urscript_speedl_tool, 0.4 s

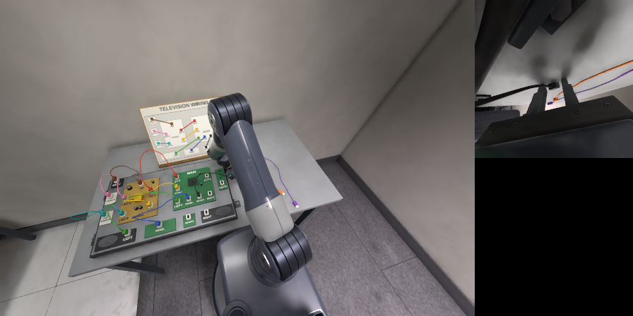R 51 707 438, 65 74 -18, 26 1 97, 32. Base. Head -15 51. Camera 722, 0 78 63, 100 0 0

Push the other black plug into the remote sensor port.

speedl(in_tool([-0.001, -0.001, 0.003, -0.01, 0.01, 0.01]), a=5)
rq_move(255)
set_base([0.000, 0.000, 0.000])
set_head([0.00, 0.00])
